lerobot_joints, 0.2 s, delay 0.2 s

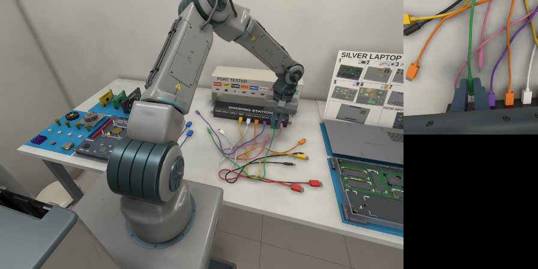R joints -1 53 -44 94 45 52 -60, 549 -258 53, 0 0 -100, -1 100 0, 9. Torso joints 594. Base. Camera -144 -176 550, 73 24 -64, 29 -96 -3
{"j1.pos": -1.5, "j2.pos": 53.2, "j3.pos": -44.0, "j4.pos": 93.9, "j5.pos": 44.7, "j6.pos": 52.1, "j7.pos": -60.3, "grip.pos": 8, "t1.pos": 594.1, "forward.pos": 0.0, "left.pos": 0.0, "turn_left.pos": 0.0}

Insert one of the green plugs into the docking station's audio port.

{"j1.pos": -0.9, "j2.pos": 58.2, "j3.pos": -42.7, "j4.pos": 88.3, "j5.pos": 46.9, "j6.pos": 52.4, "j7.pos": -58.2, "grip.pos": 0, "t1.pos": 594.9, "forward.pos": 0.0, "left.pos": 0.0, "turn_left.pos": 0.0}
